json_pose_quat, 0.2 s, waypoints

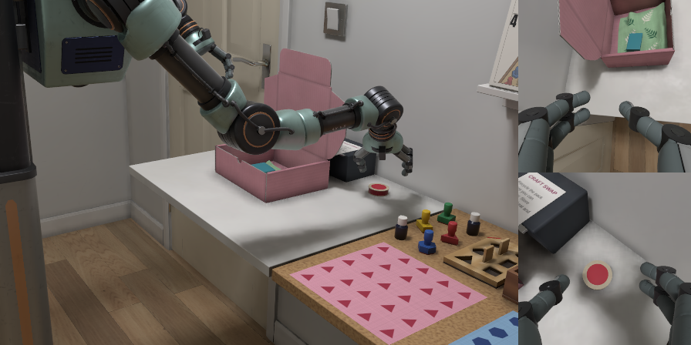R 720 -226 78, 51 37 -78, 69 -72 11, 84, tips 0 -51 146, 12 50 147, -12 50 147. L 551 278 217, 35 -52 -78, -93 -7 -37, 34, tips 0 26 145, 12 -25 146, -12 -25 147. Base. Camera -291 -1184 561, 52 78 -35, 84 -55 3
{"right": {"position": [0.720, -0.226, 0.078], "rotation": [0.075, -0.868, -0.369, -0.324], "gripper": 0.084, "thumb": [0.000, -0.051, 0.146], "index": [0.012, 0.050, 0.147], "middle": [-0.012, 0.050, 0.147]}, "left": {"position": [0.551, 0.278, 0.217], "rotation": [0.060, 0.654, -0.679, 0.328], "gripper": 0.034, "thumb": [0.000, 0.026, 0.145], "index": [0.012, -0.025, 0.146], "middle": [-0.012, -0.025, 0.147]}, "base": [0.000, 0.000, 0.000]}

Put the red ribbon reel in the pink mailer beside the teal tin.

{"right": {"position": [0.720, -0.211, 0.068], "rotation": [0.071, -0.866, -0.374, -0.324], "index": [0.012, 0.050, 0.146]}, "left": {"rotation": [0.061, 0.654, -0.679, 0.328], "gripper": 0.033, "middle": [-0.012, -0.024, 0.146]}}
